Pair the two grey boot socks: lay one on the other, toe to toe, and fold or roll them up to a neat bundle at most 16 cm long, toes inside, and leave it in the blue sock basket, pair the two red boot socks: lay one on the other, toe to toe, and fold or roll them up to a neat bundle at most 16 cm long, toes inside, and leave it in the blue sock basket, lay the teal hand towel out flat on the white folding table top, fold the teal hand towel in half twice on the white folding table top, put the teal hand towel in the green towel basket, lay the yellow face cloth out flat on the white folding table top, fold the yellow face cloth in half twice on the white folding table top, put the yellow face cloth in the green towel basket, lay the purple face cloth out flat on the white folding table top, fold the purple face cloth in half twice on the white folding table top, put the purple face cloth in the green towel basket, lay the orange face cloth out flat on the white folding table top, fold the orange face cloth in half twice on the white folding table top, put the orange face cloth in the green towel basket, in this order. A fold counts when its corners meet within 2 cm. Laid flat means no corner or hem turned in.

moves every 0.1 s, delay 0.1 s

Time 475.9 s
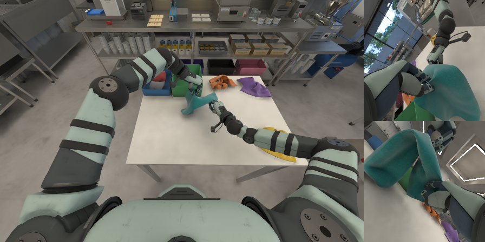C556 R541638367483579560479438576000t527565579i524592602m504534554r491532550e607590281 L514611370513599500401513501005t512476605i518458605m503459606r490461603e448558312 E500556

R521495496500498500500 L514506493501500501500
R520497496500498500500 L514506493
R521499496500498500500 L515507492500500501500
R522499496500498500500 L516508492500500502500
R522499496500498500500e508500484 L516510493
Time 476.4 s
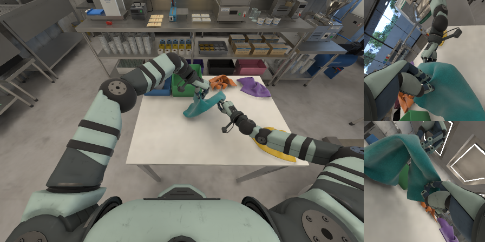C556 R553637365481579559477438575000t527565579i524592602m504534554r491532550e612586273 L522615367511599500401511501005t512476605i518458605m503459606r490461603e452560312 E500556

R521499495501498500500e507498486 L517511492500500502500
R519500495500498500500e505496490 L515511492500500502500
R516498496500498500500e504498491 L513509493
R511499497e503499493 L508507495501500501500
R506499498 L504504496
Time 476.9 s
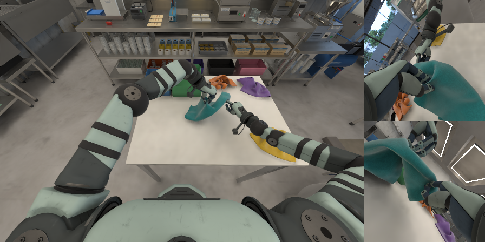C556 R563637363479579558474438574000t527565579i524592602m504534554r491532550e616584266 L530621365508600500400508501005t512476605i518458605m503459606r490461603e460563311 E500556

L501501497
R500499498
hold
hold
hold
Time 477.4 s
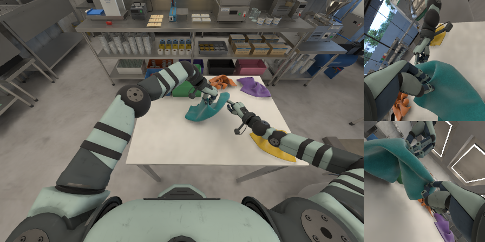C556 R564637363479579558474438574000t527565579i524592602m504534554r491532550e616584265 L531622364507600501400507501005t512476605i518458605m503459606r490461603e461563311 E500556

hold
R499499500
R498499500 L498499498
hold
L498499498
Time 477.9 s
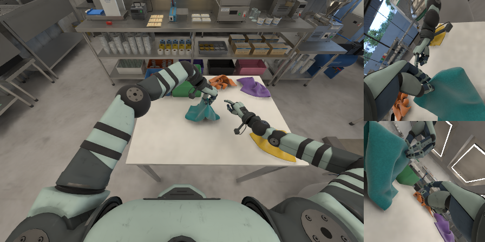C556 R564637363479579558474438574000t527565579i524592602m504534554r491532550e616584265 L531622364507600501400507501005t512476605i518458605m503459606r490461603e461563311 E500556

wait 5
L499501497
L499504496500500501500
L499507495
L500510495499500501500
L500513494500500501500
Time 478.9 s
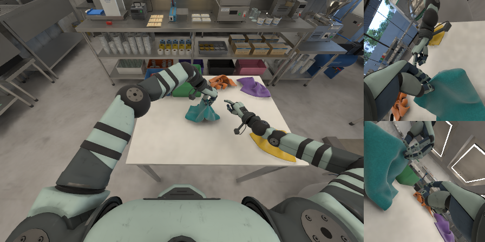C556 R564637363479579558474438574000t527565579i524592602m504534554r491532550e616584265 L531624363506600500400506501005t512476605i518458605m503459606r490461603e461564311 E500556

L500515493500500502500
L500516493
L501516493500500501500
L501516493500500501500
L500516494500500502500
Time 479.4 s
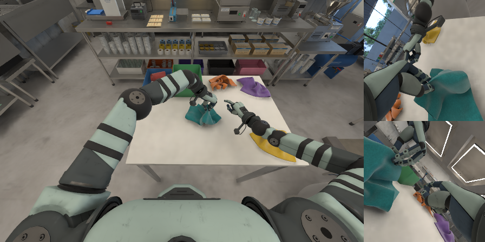C556 R564637363479579558474438574000t527565579i524592602m504534554r491532550e616584265 L532632361504600500400504501005t512476605i518459605m503459606r490461603e461567311 E500556

L500517494
L501516494500500501500
L501516494500500501500
L500516495500499502500
L500515496
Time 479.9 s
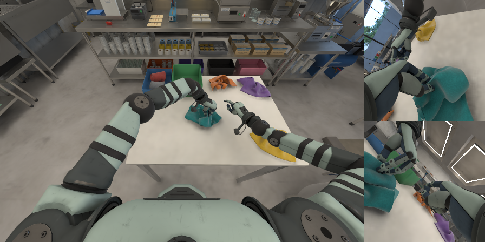C556 R564637363479579558474438574000t527565579i524592602m504534554r491532550e616584265 L533641359502600499400502501005t512476605i518459605m503459606r490461602e463572311 E500556

L501513496500500501500
L500509497
L499506497
hold
hold
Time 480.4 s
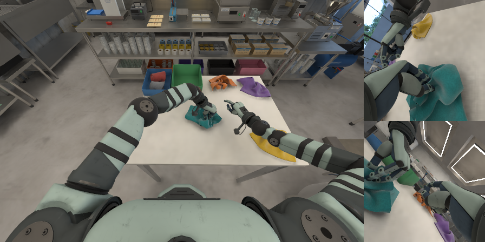C556 R564637363479579558474438574000t527565579i524592602m504534554r491532550e616584265 L533647358500600500400500501004t512476605i518459605m503460606r490462602e465575311 E500556

hold
L499499499500500500500
hold
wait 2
L499499499
hold
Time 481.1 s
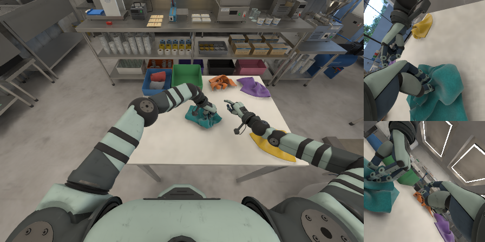C556 R564637363479579558474438574000t527565579i524592602m504534554r491532550e616584265 L534646358500600500400500501004t512476605i518459605m503460606r490462602e465575311 E500556

hold
hold
L498500498
L498501498t503471488i498514493m501507496r499497501
L498503497t501490496i500496500m500490500r498486502
L498503497500500501500t500512500i500473502m500472501r498471502
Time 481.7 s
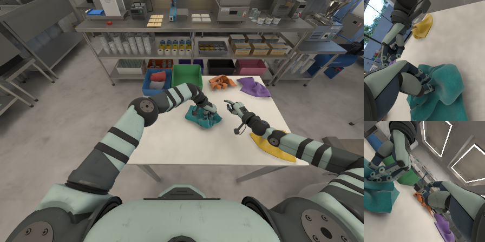C556 R564637363479579558474438574000t527565579i524592602m504534554r491532550e616584265 L534646358500600500400500501005t512476605i518459605m503459606r489461603e465575311 E500556

L498502497t500521499i500470501m500470500r498466500
Lt500525500i498473499m501474499r502474498
Lt500515499i498477495m501479496r503483497
Lt500506499i498483495m501485496r504486496
Li499487496m501489497r502489497
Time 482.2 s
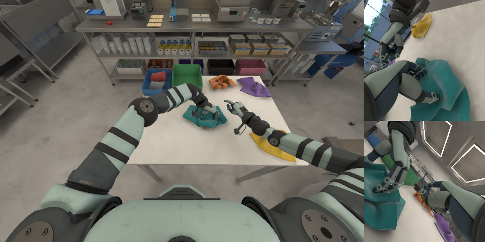C556 R564637363479579558474438574000t527565579i524592602m504534554r491532550e616584265 L533647358500600500400500501061t512497604i517424604m504424604r490424602e465575311 E500556

Lm500494499
Li500498500m500498500r500497499
Li500501501m500501501r500501500
Li501504502m500503502r499503501
Lt500501501i501505503m500504503r499504502
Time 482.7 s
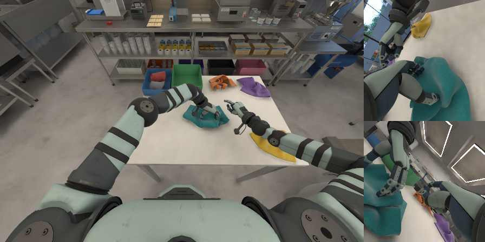C556 R564637363479579558474438574000t527565579i524592602m504534554r491532550e616584265 L533647358500600500400500501068t512497604i517416602m504417603r491417599e465575311 E500556

Li501506503m499505503r499505502
Lt500499500i501506502m499505502r499506502
Lt501494500i500507501m499502500r499505501
Lt501484500i500511501m500504500r499506501
L498500499t501475498i500515500m500506500
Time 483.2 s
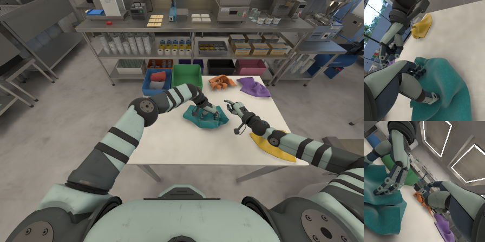C556 R564637363479579558474438574000t527565579i524592602m504534554r491532550e616584265 L533647358500600500400500501060t513495605i517423605m503422605r490424602e465575311 E500556

Lt501480498m500507500r500505500
Lt500490498i500509499m500508500r500506500
Lt500497499i500507499m500509499r500508500
L498499498t500501500r500510500
Lt500503501i500502500m500505500r500509500
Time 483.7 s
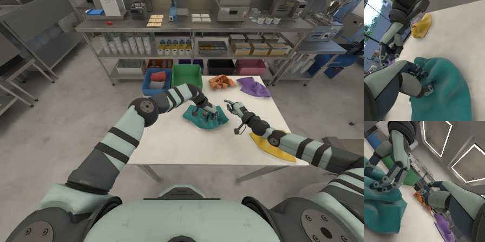C556 R564637363479579558474438574000t527565579i524592602m504534554r491532550e616584265 L533647358499600500400499501026t513474603i517439605m503432605r490433602e465575310 E500556

Li500501500m500503500r500507500
Lt499503501
L499499498m500502500r500503500
Lt500502500
hold
Lt500501500r500501500
Li500499500
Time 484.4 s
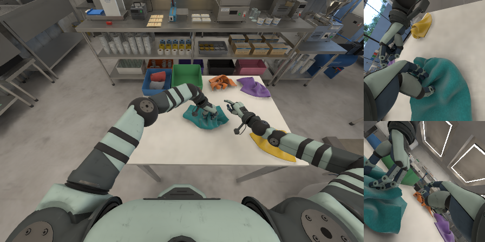C556 R564637363479579558474438574000t527565579i524592602m504534554r491532550e616584265 L533647358499600500400499501028t513479604i517440605m503436605r490443602e465575310 E500556

Lt500501500
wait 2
L498496498
L498493498
L498488499
L497484499
L497481499t500507501i500496501m500499501r500492500
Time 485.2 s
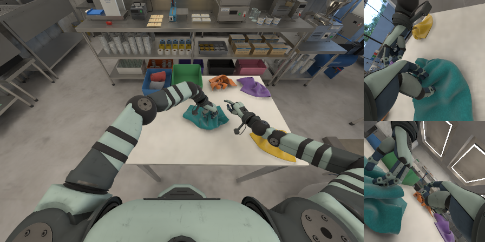C556 R564637363479579558474438574000t527565579i524592602m504534554r491532550e616584265 L533644358499600500400499501029t513479604i517440605m503437605r490443602e464573311 E500556

L497480498501500499500t500510501i500492501m500495501r500491500
L497480498t500513500i500489500m500492500r500490500
L497482499t500512500i500489500m500490500r500488500
L498487498t500509500i500492500m500492500r500489500
L498491499
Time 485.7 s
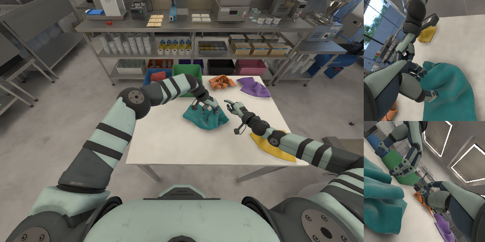C556 R564637363479579558474438574000t527565579i524592602m504534554r491532550e616584265 L532634358500600500400500501053t513493605i517428606m503428605r490430603e461566311 E500556

L498495499
hold
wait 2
Rt500499502
Rt499487513i498499501m500498509r500498504
Rt495463526i495497503m500509534r500499523
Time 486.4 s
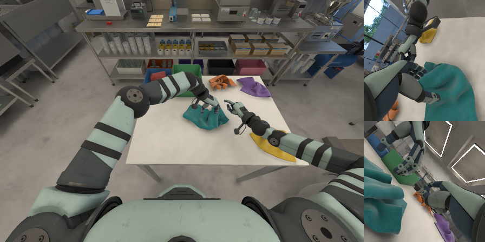C556 R564637363479579558474438574000t527565580i524592602m504534554r491532550e616584265 L532633358500600500400500501060t513497605i517425606m503425605r489424602e460565311 E500556

Rt491441524i494497502m499535548r499517546
Rt488438512i495496502m499555540r498547548
Rt490459501i498499500m499548519r498554531
Rt493477497i499500500r499539509
Rt496490498m500511499
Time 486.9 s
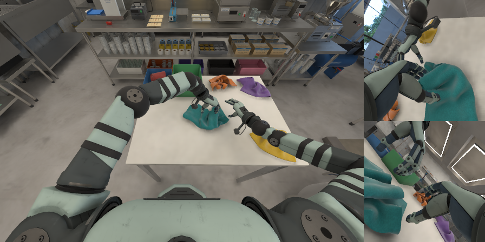C556 R564637363479579558474438574076t515498605i518588604m503583606r490575604e616584265 L532633358500600500400500501060t513497605i517425606m503425605r489424602e460565311 E500556

Rt498494498r500511498
hold
hold
R499498499500499499500t500505501i500492501m500496500r500496499 L497499500500498500500t500497500i500502500m500503500r500503500
R499496499498499499500t500508501i500489501m500492500r500491500 L494499502500496500500t500496500i500503500m500505500r500504500
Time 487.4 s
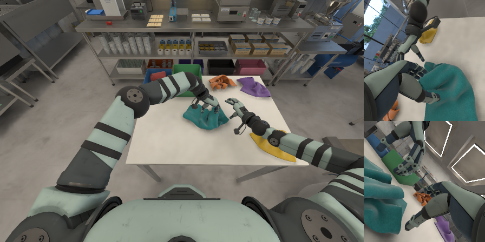C556 R564637363479579558474438574081t512490603i518589604m503590605r489589602e616584265 L532633358500600500400500501060t513497605i517425606m503425605r489424602e460565311 E500556

R499493500496499498500t500510501i500487501m500489500r500489500 L489499505500492500500r500504500
R499491500495498497500t500509500i500489500m500489500r500489500 L485499508500489500500t500497500i500503500
R498490500493498497500t500509500i500494500m500489500r500490500 L483500510500485500500t500494500m500502500
R498491500492498496500t500503500i500495500m500495500r500495500 L482501511500483500500t500500499i500499500m500500499
R499492500492498496500t500504500i500498500m500495500r500497500 L482502511500483500500t500498500i500500499m500501500
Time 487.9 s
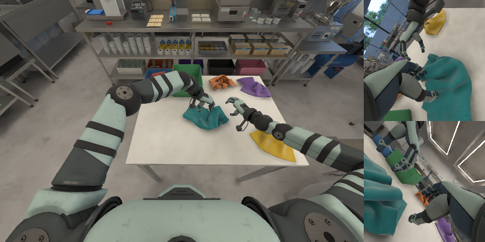C556 R564633363481584550469446579057t512504604i518573605m504574605r490573602e617581264 L526633362500600500402500481049t513491605i517429606m503430605r490428602e454564313 E500556

R499494500491497496500t500504500i500497500m500499500 L483502511500483500500t500502500i500501500m500499500
R499494500491497496500t501510500i500495500m500498500 L484502510500482500500e488506502
R499495500491498496500t500502500i501500500 L485503510500482500500
R498497500491498496500i500501500 L486503509500482500500
R497499500490497495500m500499500 L488503509500483500500
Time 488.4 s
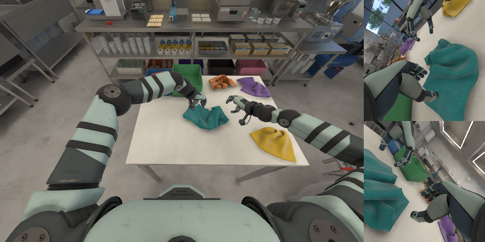C556 R564631363485592535463462585047t513510604i518569605m504572605r490572602e616576267 L518634369500600500413500451050t513492605i517430606m503429605r490428602e446565314 E500556

R495500501489497494500 L489505508501482500500
R492502502488498494500 L490507507501482500500
R489505502488498494500 L490509507500483500500
R487507501488498493500 L491510507500483500500
R488507501488498494500 L493510506500484500500
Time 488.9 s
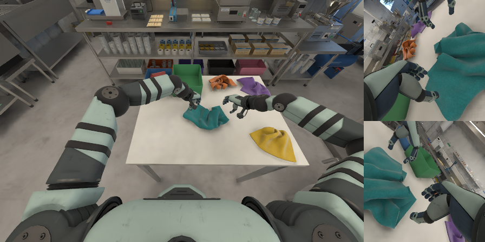C556 R561633363493599514456484588050t512508604i518570605m504571605r490572602e611572277 L512638373500600500433500426050t513492605i517430606m503429605r490428602e444567314 E500556

R488507501490499495500 L494509504500486500500
R491505501493499496500 L495507502500490500500
R494503500496499497500 L498504500501494500500
L499501499
hold
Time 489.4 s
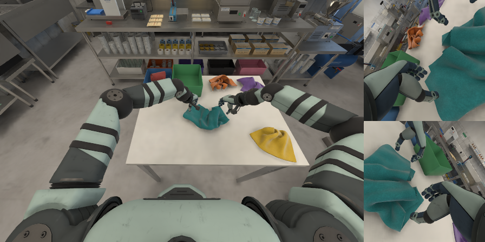C556 R557637364500600500453500589050t512508604i518570605m504571605r490572602e604569286 L511642375500600500449500414050t513492605i517430606m503429605r490428602e446570314 E500556

hold
R499499499500500500500
hold
L499499500
hold
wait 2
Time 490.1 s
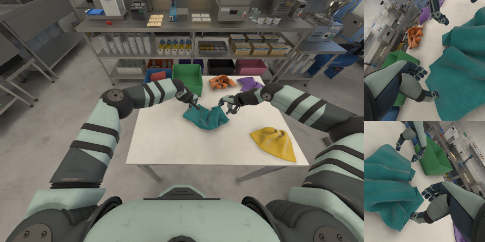C556 R557637364500600500454500589050t512508604i518570605m504571605r490572602e604569287 L511642376500600500449500414050t513492605i517430606m503429605r490428602e446570314 E500556

R499501499 L499500498
R500504499 L499502498
R500508499 L499504499
R501511499 L499506499
R501513499e498510503 L499507499499500500500
R501514499500501500500 L499508499
